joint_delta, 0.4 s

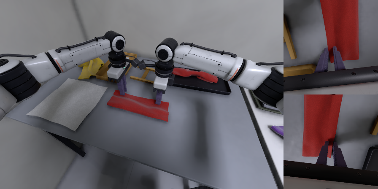R joints 80 21 -83 82 80 -92 -13, 510 -84 25, 0 0 -100, 96 -29 0, 16. L joints 83 15 -85 63 82 -90 -60, 569 96 26, 0 0 -100, -95 30 0, 16. Torso joints 280. Base. Head 0 48. Camera 149 0 468, 67 0 -74, 0 -100 0

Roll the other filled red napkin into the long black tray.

R513490507463507491472500 L522471500438513491475500 B500500500
